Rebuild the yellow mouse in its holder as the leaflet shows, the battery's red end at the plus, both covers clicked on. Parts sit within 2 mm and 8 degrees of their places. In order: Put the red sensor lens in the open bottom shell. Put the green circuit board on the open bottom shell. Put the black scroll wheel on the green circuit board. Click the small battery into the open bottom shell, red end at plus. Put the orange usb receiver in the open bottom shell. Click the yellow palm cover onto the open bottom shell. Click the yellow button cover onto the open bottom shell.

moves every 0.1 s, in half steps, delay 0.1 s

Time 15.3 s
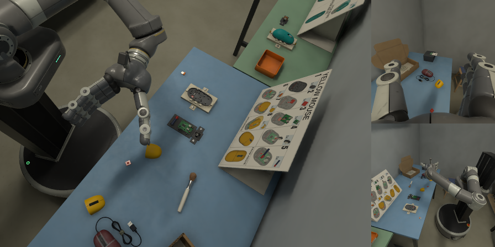C564 R467632312472518406405503529152t500408676i530590678m500590678r470590678e428636455

hold
Ri500503499r500503499
Ri500513494r500513494
Ri500520490r500520490
Ri500528482r500528482
Ri500522485r500522485
Ri500515489r500515489
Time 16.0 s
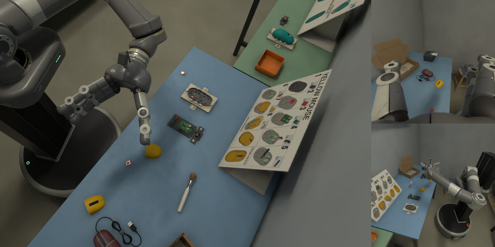C564 R467632312472518406405504529152t500407676i530614666m500590678r470614666e428636455

Ri500507494r500507494
hold
Rt500501500m500499500
R500512500t500509500m500491500
R499532498502500501500t500512500m500488500
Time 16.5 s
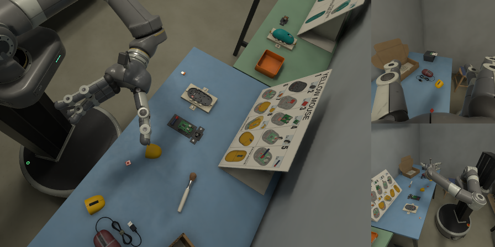C564 R467633312472518406405504529152t500410676i530620661m500587679r470620661e428636455

R499558498511498503500t500511500m500489500
R498580499520498505500t500509499m500490499
R497596497533496507500t500508499m500489499
R499604496546492510500t500507500m500489500
R496608495559488510500t500506500m500488500e526380474
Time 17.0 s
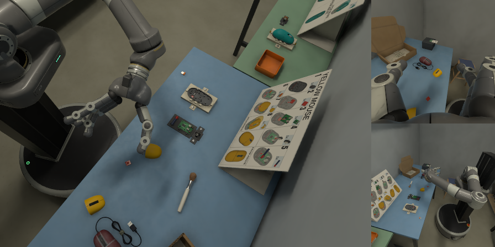C564 R467656311473538412404491525120t500425676i530620661m500568678r470620661e430627454

R496608495567484510500t500507500m500488500e541386453
R498602494571480509500t500508500m500488500e550394436
R498594494570476505500t500508500m500488500e555402422
R496584493567474502500t500509500m500488499e557410407
R496578493564472498500t500509500m500488494e558416390
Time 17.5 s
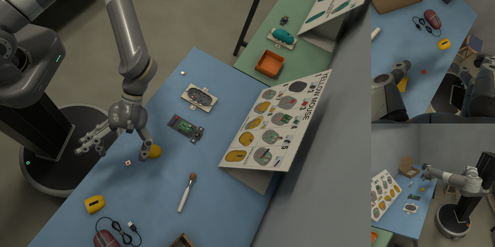C564 R466685310482582446403475495093t500435676i530620661m500551678r470620661e443601436

R498574492562470497500t500509499m500488488e558424375
R498568492559470494500t500510500m500487484e557444365
R498564492556472490500t500510500m500489488e554466366
R498554494545476491500t500510499m500490493e537468373
R496538495533482493500t500511493m500490498
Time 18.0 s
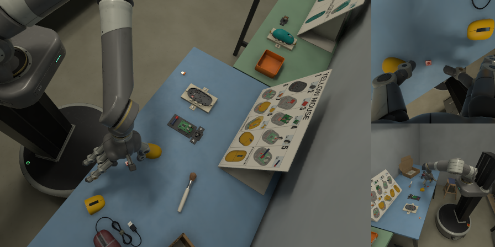C564 R466704310494599491409491460060t500448676i530620661m500531661r470620661e458588402

R497518497517492495500t500512487m500494499
R498506501505498496500t500512484m500495500
Rt500512487m500496500
Rt500509493
Rt500507498
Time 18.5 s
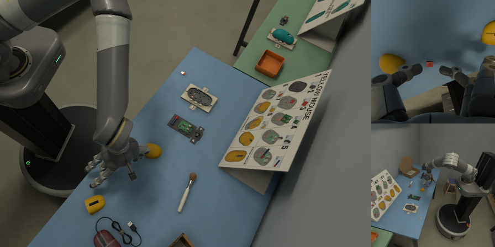C564 R466707310497600498410497456033t500467658i530620661m500523660r470620661e458586394

Rt500506500
Rt500505501
Rt500503500m500499500
Rt500505498i500503498m500492497r500503498
Rt500504500i500505496m500499500r500505496
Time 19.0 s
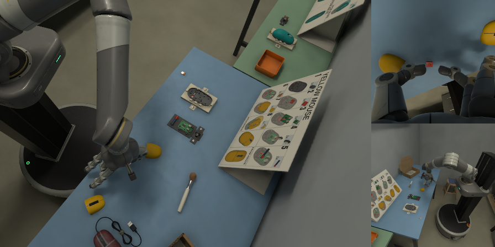C564 R466707309497600498410497456024t500473658i530620661m500520660r470620661e458586394

Rt500505498i500503497m500493497r500503498
Rt500502501i500502498m500504502r500502498
Ri500502498r500501499
Ri500505496m500505502
R502502501
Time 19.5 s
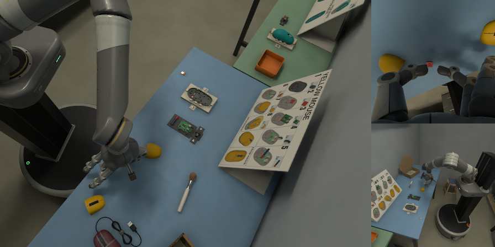C564 R466707309497600498410497456021t500477658i530622659m500521660r470624657e458586394

R506508507500496500500i500502498
R508514512
R505520509500498500500
R501522504
R500518500
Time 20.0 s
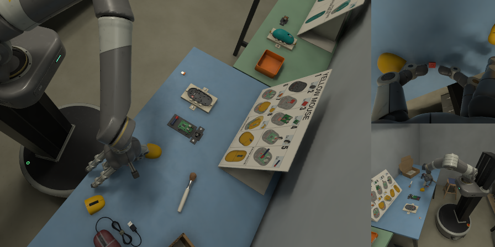C564 R467711311497600498411497454022t500476658i530625657m500522660r470625657e460588395

R499512498
hold
hold
hold
Rt500505500m500495500
hold
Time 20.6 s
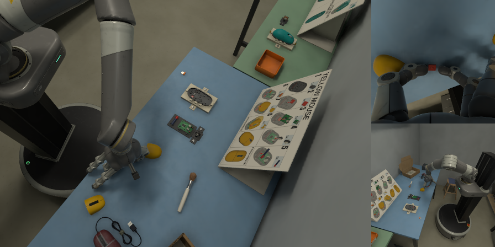C564 R467712311497600498411497454022t500477658i530625657m500522660r470625657e460589394

Rt500505500m500495500
Rt500504500m500495500
Rt500503500m500495500
Rt500503500m500495500
Rt500500499i500499501m500497498r500499501
Ri500494505m500497497r500496504
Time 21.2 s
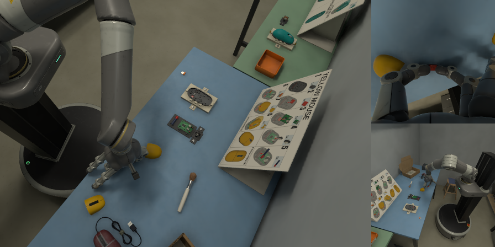C564 R467712311497600498411497454010t500482659i530625657m500515661r470625657e460589394

Rt500501498i500493506r500494505
Rt500503498i500493506m500497498
Ri500493505m500497499r500497503
hold
hold
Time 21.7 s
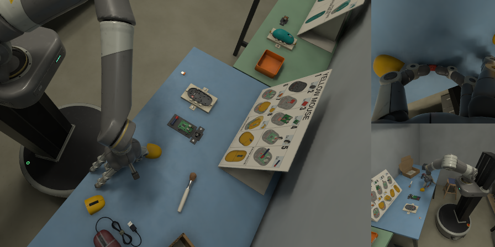C564 R467712311497600498411497454010t500481658i530615665m500515660r470616664e460589394

R500494500i500496503m500496499r500500499
R501486502500498500500i500495503m500495498r500498501
R509474508500492500500i500494504r500495503
R518468518502484499500r500492505
R536466538501468498500i500497502r500492505
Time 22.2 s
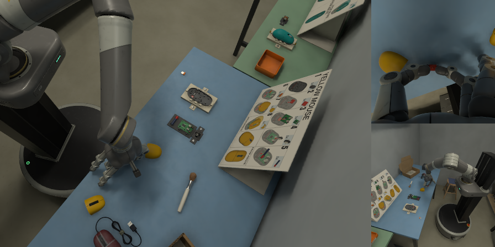C564 R468708312497600498413497450010t500481658i530608669m500515661r470614665e459587395

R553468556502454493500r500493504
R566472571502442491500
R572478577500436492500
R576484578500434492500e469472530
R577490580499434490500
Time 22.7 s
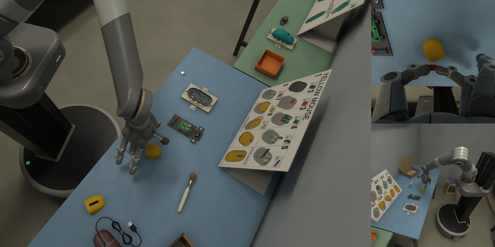C564 R487701332505600500454502411010t500481658i530606670m500515661r470606670e448574404

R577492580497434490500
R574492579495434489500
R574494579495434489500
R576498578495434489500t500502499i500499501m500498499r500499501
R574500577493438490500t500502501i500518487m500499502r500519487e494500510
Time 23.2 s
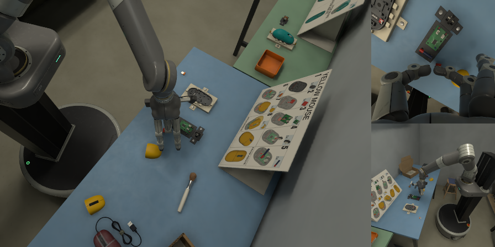C564 R506699352513599501510500401004t500484657i530606670m500510658r470606670e443570408

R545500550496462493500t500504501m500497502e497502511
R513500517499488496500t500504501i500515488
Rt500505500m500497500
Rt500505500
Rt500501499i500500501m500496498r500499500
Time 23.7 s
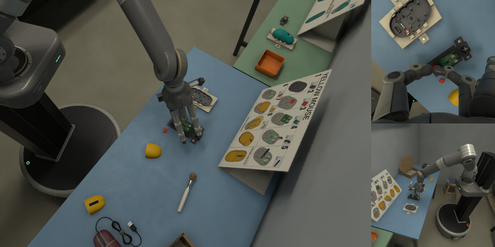C564 R514699360517599502533496406000t500488658i530624658m500508661r470624657e442570409

R500500500500500500500t500501499i500495504r500497502
R499496498498490501500t500499499i500495504m500498498r500498502
R496490495496478501500t500494499i500499500m500506499r500501500
R491488492494464502500t500490500m500512500r500502498
R488492489492448502500t500489500i500506495m500513500
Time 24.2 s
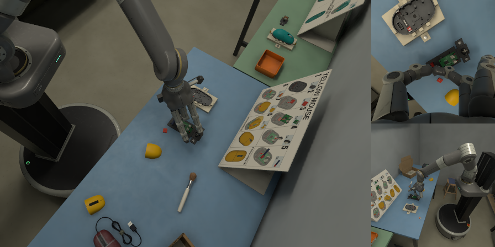C564 R513698360516599502548494412005t500484657i530617664m500512660r470623659e441568407

R490496486490436503500r500503497
R490498486490430503500t500496500i500505496
R487500485490426503500i500505496r500505496e498484465
R485500485491426505500i500505496r500505496
R486504487491428505500i500504496r500503497
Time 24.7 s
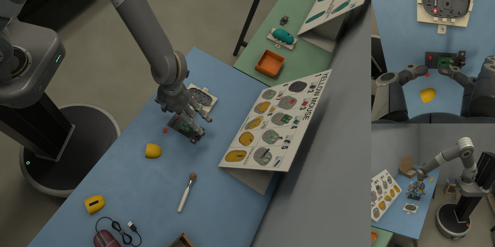C564 R509697356512599502592490462022t500476657i530622660m500521660r470624658e441563396

R488504487492428502500r500501499
R485504485493426504500r500501499
R487504485495426504500
R487506485495428504500e500494465
R487508485494428502500e501496468
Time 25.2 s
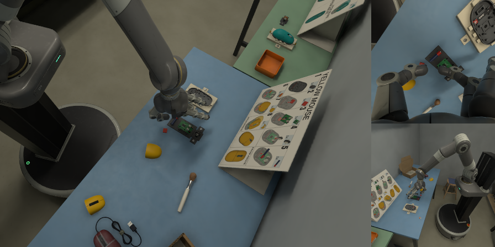C564 R506699352507600503594492532022t500476658i530625657m500522660r470623659e440560385

R488508487496426501500e501496466
R487508485497426503500
R485510483497426503500
R485512485497426503500
R488514487499430502500
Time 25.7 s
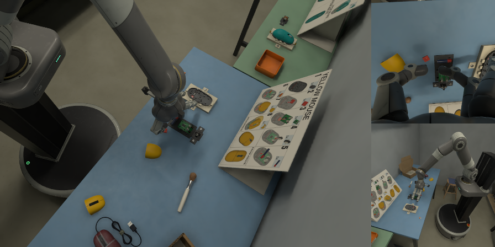C564 R502701348503600503550496587022t500476658i530625657m500522660r470623659e440559375

R490514488499436502500
R491516490499450502500
R492516494500466500500
R495512495500480500500
hold
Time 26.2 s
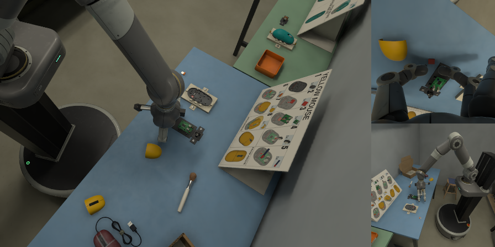C564 R500705346501600503510497599022t500476658i530625657m500522660r470623659e441560369

hold
R502512501500506500500
R502524501500508500500
R502528501e518516503
R500524500e515514502
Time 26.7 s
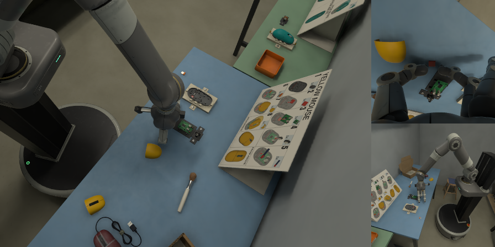C564 R500710346500600503512497599022t500476658i530625657m500522660r470623659e444563369

R500518500e510510497
R499512498e505508496
Re502504499
hold
hold
hold
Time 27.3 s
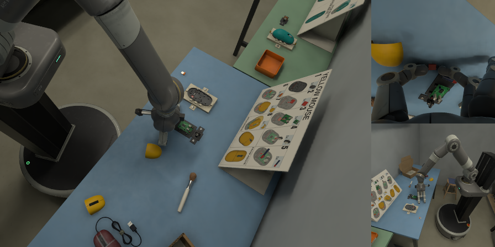C564 R500712345501600503512497599022t500476658i530625657m500521660r470623659e446564368

Rt500505500m500495500
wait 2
Rt500504500m500495500
Rm500495500
Rt500503500
Rt500500499i500499501m500499499r500501499
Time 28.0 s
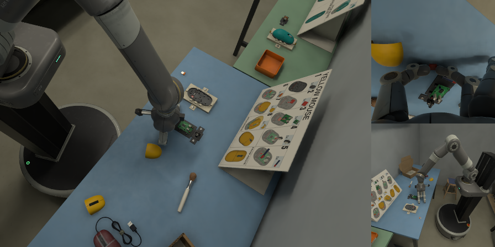C564 R500712346501600503512497599011t500481658i530625657m500515661r470623659e446564368

Ri500495505m500497498r500499501
Rt500502499i500493506m500496498r500497503
Ri500493506r500496503
Rt500503499r500496503
Ri500495504r500497502
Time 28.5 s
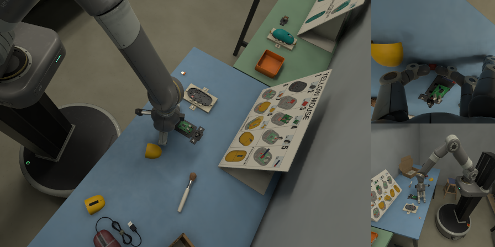C564 R500712345501600503512497599010t500481658i530618663m500515660r470619662e446564368

Rr500495504
R500498500i500496503m500495498r500494504
R500490500i500497502r500494505
R504484505502506499500t500503498i500497502r500495503
R510480512502518499500i500497502r500496502
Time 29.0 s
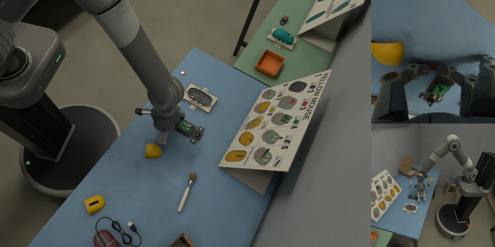C564 R500711346501600503513497599010t500481658i530613667m500515661r470612667e445564369

R518480520501532498500i500497502r500499500
R530480531501548496500i500497502r500497502
R538482539502560493500
R542484544502566493500
R542488544505568495500e504508557
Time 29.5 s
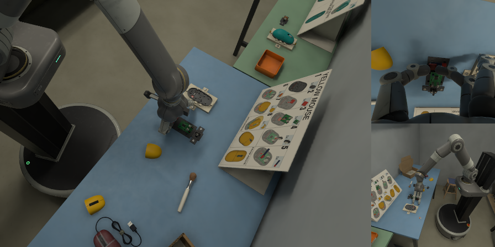C564 R508706353506600504552494585010t500481658i530609669m500515661r470607670e444562376

R542488546507570494500e504510557
R542490546509570493500e503510553
R542492544509570493500
R544492544510568493500
R542494544510568493500
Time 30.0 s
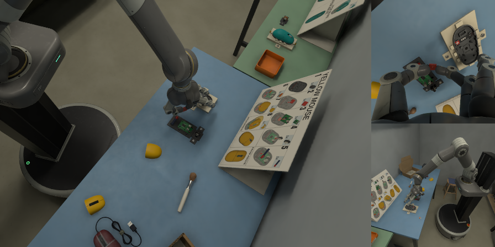C564 R521703367515599504595484527010t500481658i530609669m500515661r470606671e445566393

R542496544512568492500
R542496546514568492500
R541498542514566492500e500526552
R538502539512560492500
R531506535511550495500
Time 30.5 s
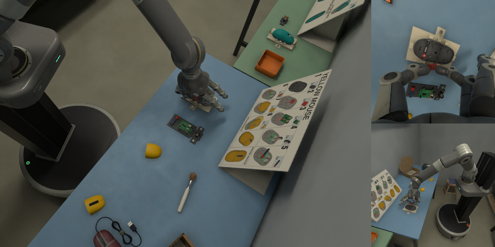C564 R531702378523597504593479468010t500481658i530609669m500515661r470606671e445571405

R522510525509536495500
R512514513505520496500
R505516505503508497500
R500512500
R499506498
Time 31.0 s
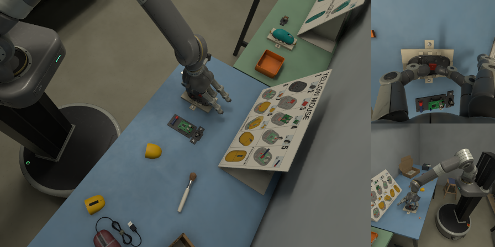C564 R536706383526596504581480446010t500481658i530609669m500515661r470606671e447577411

hold
hold
R500504500499498498500
R502508499501498498500
R502508499
R500506500
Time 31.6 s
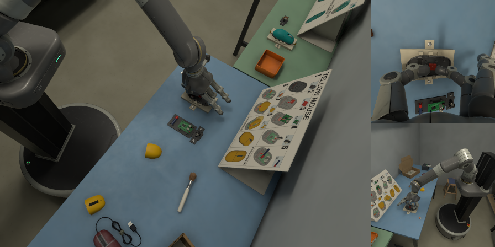C564 R536707383527596504582479446010t500481658i530609669m500515661r470606671e447577410

R500508500
R500508500
R498508501
R498508499t500502500i500499501m500494496
R496508499
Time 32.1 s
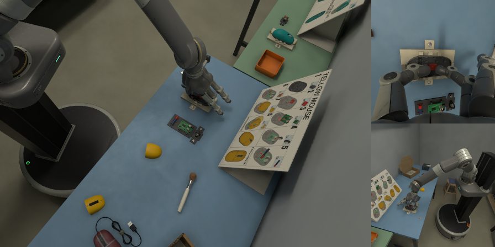C564 R536707383527596505582480446010t500482657i530609669m500515661r470606671e448577409

R496508499
R498508499498500509500i500501499
R500508500497498520500
R502508501496498522500
R502506499495500520500i500499500
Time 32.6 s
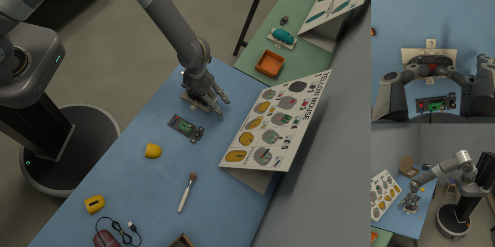C564 R535707383520598505583486447010t500481658i530609669m500515660r470606671e449580410

R500504500497500511500
Ri500497501
hold
hold
Rt500502499i500499501m500496498
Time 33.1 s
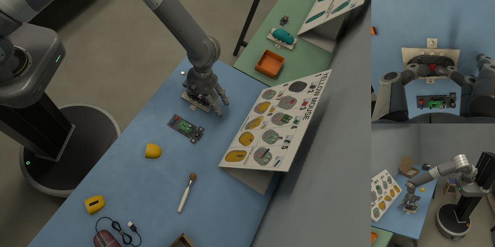C564 R535708383511599503584492447010t500481659i530606670m500514660r470606671e452585412

Rt500501500i500501500m500499500
Rt500499500m500501500
Rt500497500m500502500
Rt500496500m500504500
Rt500496500
Rt500497500
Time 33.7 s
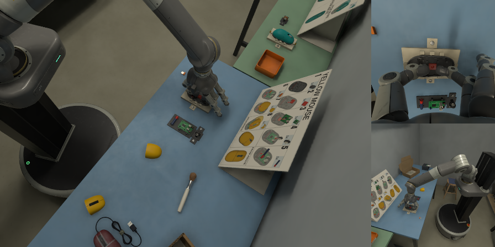C564 R535708383511599503584492447015t500479658i530607670m500517660r470606671e451585412

Rt500497501
Rt500497501
hold
Rt500497501
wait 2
R500490500t500495501i500507495m500504500r500508495
R499478498498502501500t500495501i500512491r500513491
R497472490498512499500t500498500i500514490r500513490
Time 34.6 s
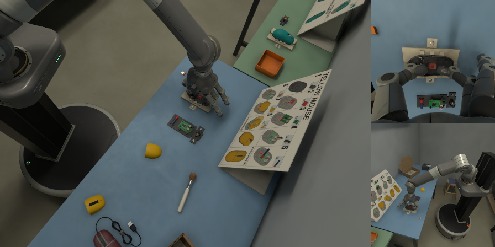C564 R535707383511599503584492447022t500474659i530610668m500520660r470610669e451584412

R493476481498526494500t500501499i500511492r500510492
R486478465497544490500t500502499i500507495r500507494e479488527
R481480454496558487500i500503497
R478484446497568482500
R477486442498572480500i500502498r500501499
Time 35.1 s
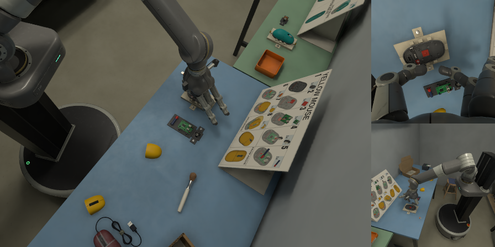C564 R531700372520598493551484416025t500475658i530621660m500522660r470624658e445580419

R477488440500572479500r500501499
R477492442502572477500e480514539
R477496440504572472500e482518538
R475496443506570469500e486516531
R478500444506564471500
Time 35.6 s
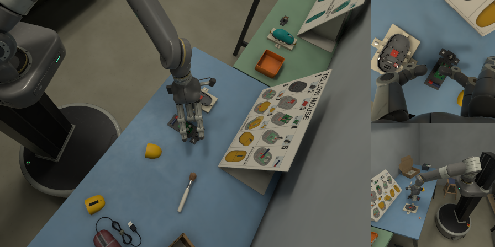C564 R525698356533592478481484403024t500475658i530623659m500522660r470624657e440583427

R482504451507556473500
R485512463506542477500
R489514474504528484500
R494510487502514491500
R497504497499504498500
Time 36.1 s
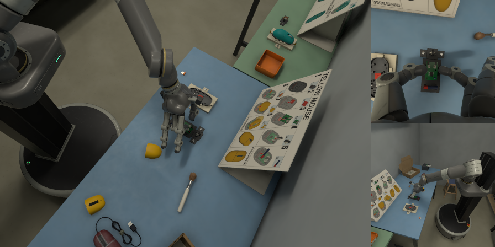C564 R522700346540587470446496416024t500475658i530623659m500522660r470625657e440585429

hold
hold
R502512501
R502524501
R502528501
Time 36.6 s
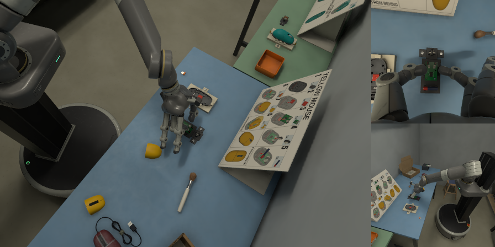C564 R522703347540587470446496416024t500475658i530623659m500522660r470625657e441587429

R500524500
R498518501
R498512501
hold
hold
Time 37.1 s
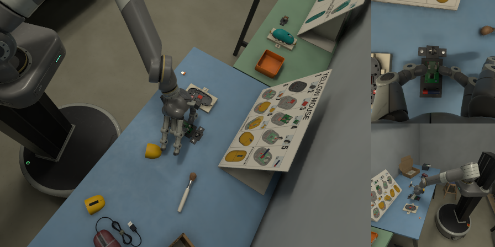C564 R522707347540587470446495416024t500475658i530623659m500522660r470625657e443590429

R500500500
hold
Rt500504500i500502498m500496500
Rt500505500m500495500
Rm500495500
Rt500504500i500502498m500495500
Rt500503500m500495500
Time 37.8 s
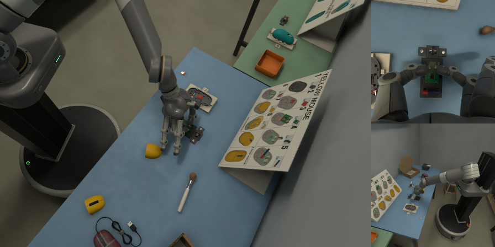C564 R522707347540587470446495416015t500479658i530622659m500517660r470625657e443590429

Rt500499500m500499500
Rt500500499i500501499m500496498r500497502
Rt500501498i500498502m500496497r500493506
Rt500503498i500496504m500495497r500493506
Ri500495504m500495498r500492506
Ri500496503r500492506
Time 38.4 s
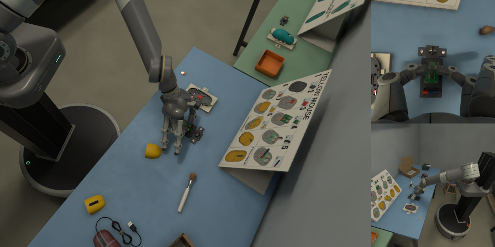C564 R522707347540587470446495416015t500478658i530618663m500516660r470618662e443590429

Rt500503499i500496503r500492506
Ri500496503r500492505
R500498500i500496503
R500492500t500504498i500496503r500495503
R500482500i500496502r500495503
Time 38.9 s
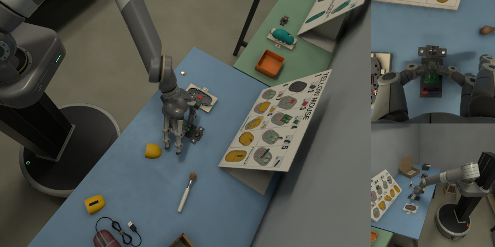C564 R522706347540587470446495416014t500479658i530612667m500516660r470606670e443589429

R505476511i500497502r500495503
R514474527i500497502m500494497r500495502
R527476551500498500500i500495503e478508531
R536478569i500497502r500498501
R544482583
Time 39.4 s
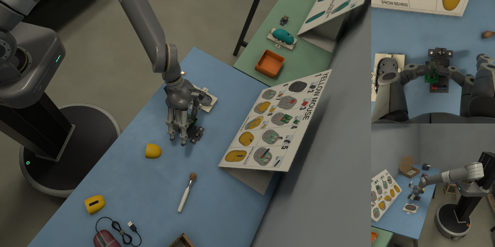C564 R527700357540587471447496415014t500479658i530606671m500516661r470600673e437589435

R547488586i500498501
R545496585500498500500i500499500
R540502576
R528510556i500498501
R518516534i500496502
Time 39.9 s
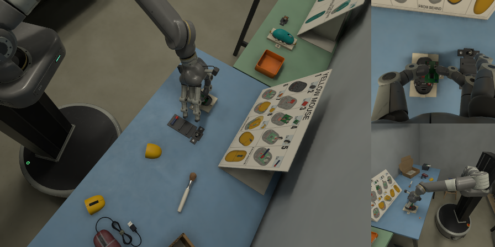C564 R538699378540587470447495415014t500479658i530604672m500516661r470600674e433600445

R509516516
R504514505e501514504
R500508500
hold
hold
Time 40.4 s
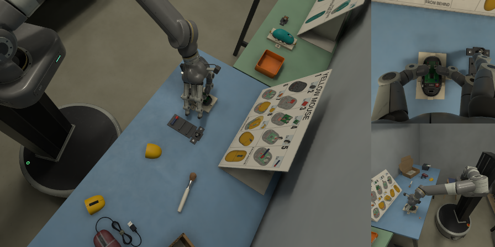C564 R540702380540587470448495415014t500479658i530601673m500516661r470600674e433603446

hold
R499504498
R499506498
R499506498
R500506500
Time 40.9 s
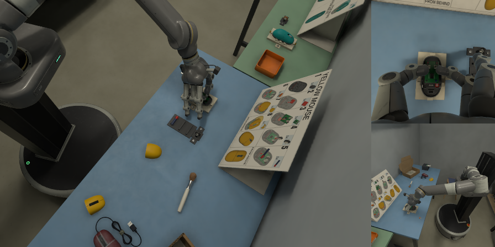C564 R540703380541587471448496415014t500479658i530601673m500516661r470600674e433603446

R500506500
R498504501
R498504501
hold
R500502500
